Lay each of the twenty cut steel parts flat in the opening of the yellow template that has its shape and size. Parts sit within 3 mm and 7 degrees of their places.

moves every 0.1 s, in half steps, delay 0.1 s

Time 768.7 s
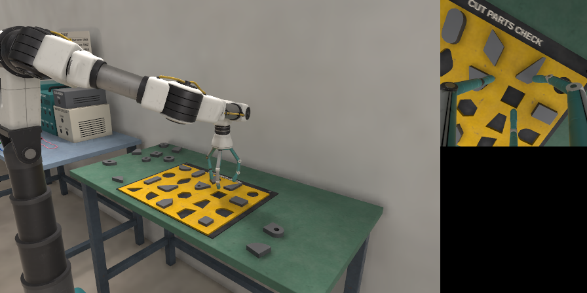C518 R509628527499600501574501433091t500447699i545526699m456526699e475532447

R587496352500508500500
R587496352500508500500
R585496354
R585496354498506498500
R587500352498508498500
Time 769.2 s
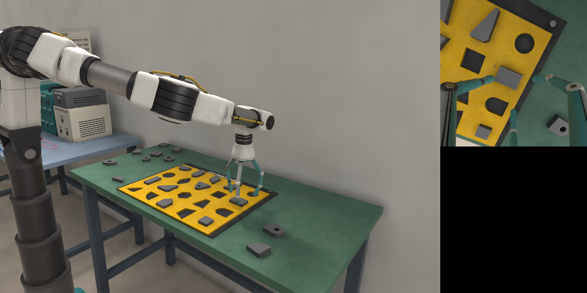C518 R526628500499600501571501429091t500447699i545526699m456526699e473527430

R585504354498508498500
R578510365500506498500
R570512380500506498500
R553516408
R533514436
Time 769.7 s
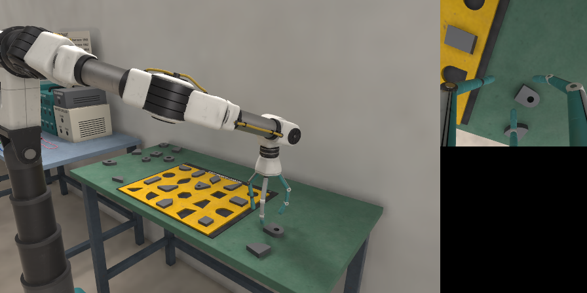C518 R544631470499600501567501426091t500447699i545526699m455526699e472527425

R516510466
hold
hold
hold
hold
hold
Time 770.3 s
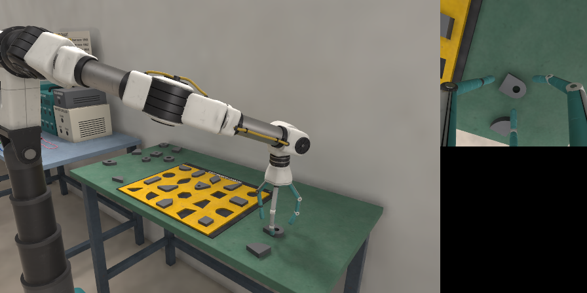C518 R547633466500600500567500426091t500447699i545526699m455526699e472527426

hold
hold
R494496501
hold
R494496501
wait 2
R496516500500502500500t500506500i495497500m505497500
R496532500500504500500t500511500i490494500m510494500
R496532500t500512500i490494500m510494500
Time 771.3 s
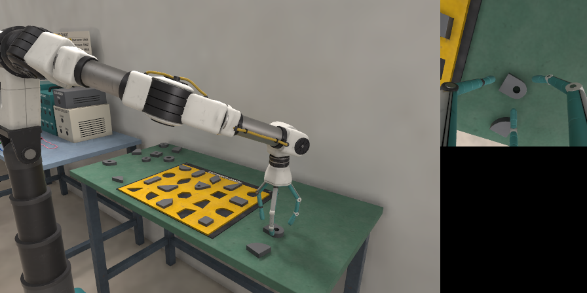C518 R547635466500600500566500425080t500453699i540523699m460523699e472529427

Rt500512500i490494500m510494500
Rt500512500i490494500m510494500
Rt500501500i499499500m501499500
Rt500510498i487492497m513493497
R496494500t500524494i471483491m529484491
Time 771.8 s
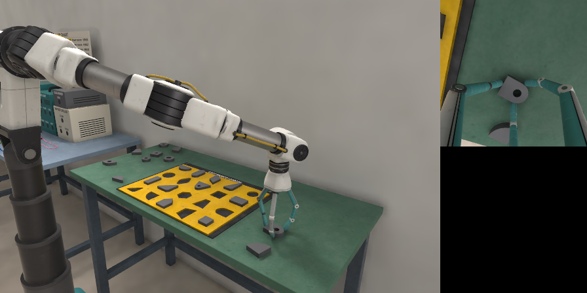C518 R547638466500600500566500424053t500467699i528516699m472516699e472530428

R496482500t500537488i456475482m544475482
R496468500500502500500t500536487i456475480m545475480
R492456503500510500500t500532489i458477482m542476482
R487450507500520500500t500528491i461478484m539477484
R477454512500538498500t500523493i461481485m538479485
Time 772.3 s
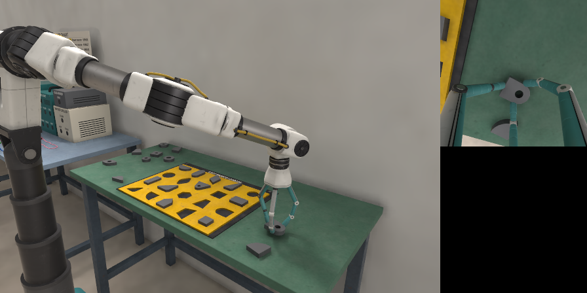C518 R546632467500600500560500420045t500474697i527514698m473514698e472527426

R468462518500558498500t500522494i462482486m537481486
R458472525500578500500i463483486m537482486
R453482529500592502500t500521494i462482486
R449490534500598502500i463483486m537483486e499490494
R447494532500602500500t500520495
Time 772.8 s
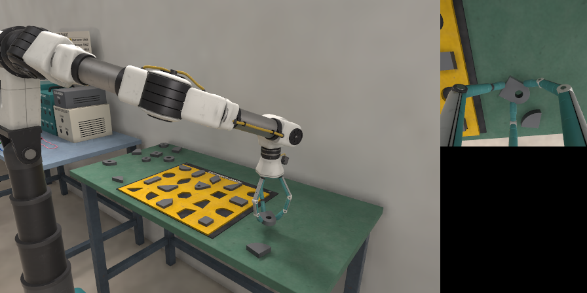C518 R538628472500600500506500400045t500474697i527515698m473515698e471523421

R447494532500604500500
R447494532500604500500
R447494532500604500500i463485487m536485487
R447494534500604500500t500519495i464486488m536486488
R447494534500604500500
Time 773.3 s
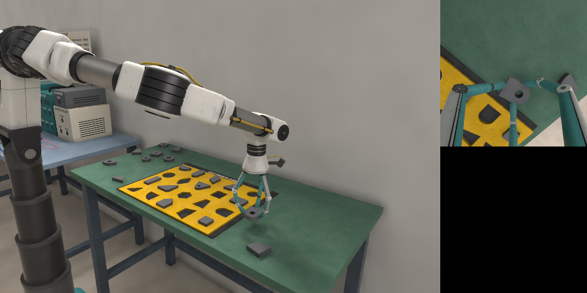C518 R529628478500600500443500418046t500474697i527515699m473515699e470521418

R447494534500604502500t500517495i465487488m535486488
R447496532500604502500t500516496i466487489m534486489
R447496532500604502500t500515496i467488489m533487489
R447494534500604500500m533488489
R447494534500604500500t500514497i468489490
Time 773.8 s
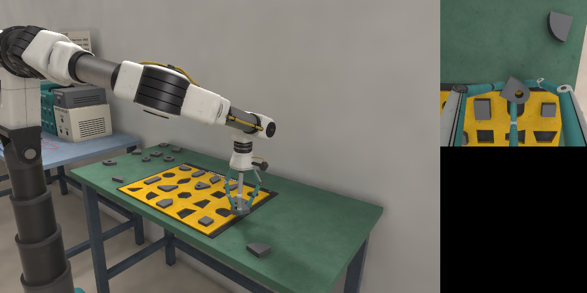C518 R518628485500600500402500478046t500474697i527516699m473516699e470521417

R447494534500604500500m533489490
R447496532500602500500t500513497
R453498529500596500500i468490490m532489490
R457502527500584500500t500512497
R466510522500566502500t500511497i469491490m531490490
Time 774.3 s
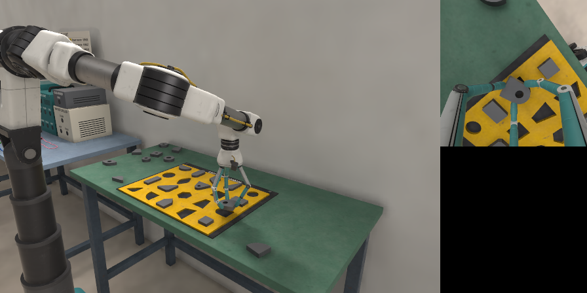C518 R508629492500600500414500550046t500475697i527517699m473516699e470522418

R475516515500546502500
R485522508500526500500t500510498i470491491
R492524503
R494516501
Rt500509498m531491491
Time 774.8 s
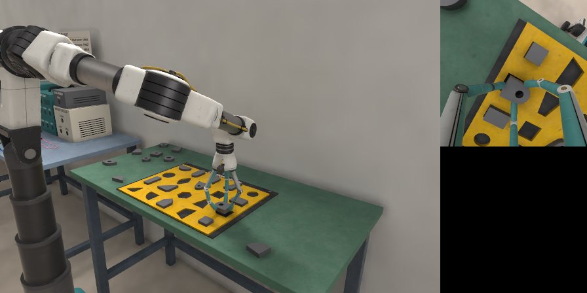C518 R506634493500600500423500563046t500474698i527517699m473516699e470524419

hold
Rt500508498i471492491m530492491
hold
Rt500507499i471493492
R500496498t500506499
R504494496
R503496494t500506499m529493492
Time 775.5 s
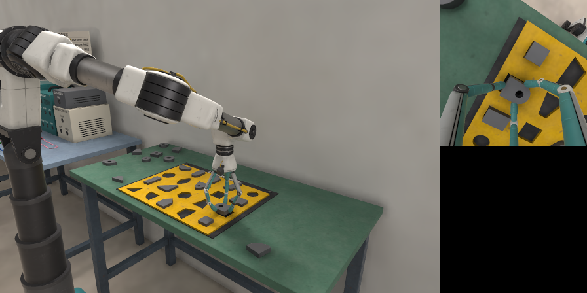C518 R506634493500600500422500563047t500474698i527517699m473517699e470525419

Rt500505499i472494492m528493492
R500500498i473494492
R498504498i474494493m527494492e503500506
R496508500t500504499m526494493
R496508500
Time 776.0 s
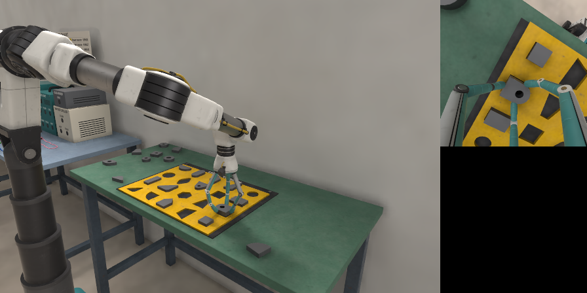C518 R507635492500600500423500563047t500474698i527517699m473517699e470524420

R496508500i475494493
hold
Ri474494493
Rt500505499m527494492
Ri473494492
